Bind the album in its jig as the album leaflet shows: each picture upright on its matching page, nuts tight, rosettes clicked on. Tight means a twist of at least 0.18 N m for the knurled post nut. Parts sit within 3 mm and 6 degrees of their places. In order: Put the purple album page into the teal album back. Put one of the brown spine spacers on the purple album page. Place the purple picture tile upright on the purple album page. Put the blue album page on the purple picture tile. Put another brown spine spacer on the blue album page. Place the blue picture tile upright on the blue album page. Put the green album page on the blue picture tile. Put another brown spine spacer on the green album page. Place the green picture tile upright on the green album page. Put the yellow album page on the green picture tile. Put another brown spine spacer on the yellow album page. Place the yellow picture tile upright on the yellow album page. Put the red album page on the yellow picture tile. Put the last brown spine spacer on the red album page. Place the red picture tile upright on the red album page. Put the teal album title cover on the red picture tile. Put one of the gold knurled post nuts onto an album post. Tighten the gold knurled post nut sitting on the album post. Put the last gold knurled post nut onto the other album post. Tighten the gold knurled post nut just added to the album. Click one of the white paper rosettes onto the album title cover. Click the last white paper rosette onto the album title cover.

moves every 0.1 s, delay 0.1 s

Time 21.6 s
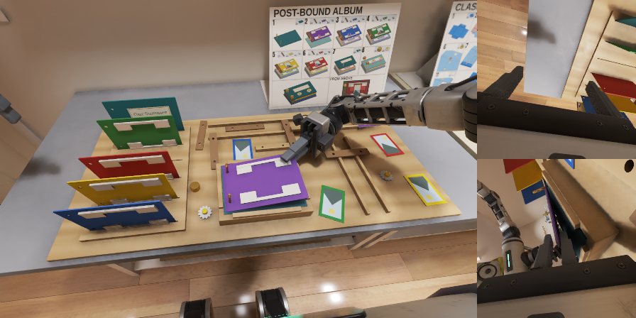C552 R528598323425522437526597503014e591543304 L380566323500600500599500511110e375521252 E493552

R513503502501500491500
R513503502501500494500
R513501502e505500497
R513499503500500499500e505502496
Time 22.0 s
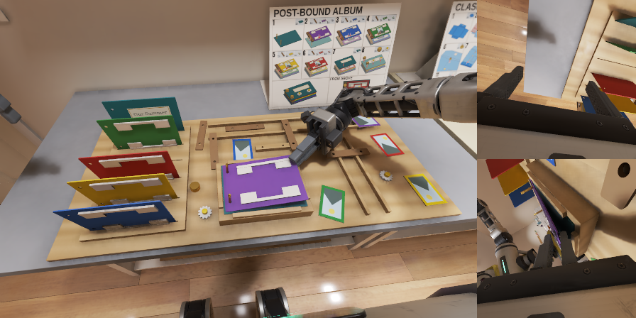C552 R534599324429533438539592505014e594539303 L380566323500600500599500511110e375521252 E493552

R512492502
R511485502
R508480502
R507480501
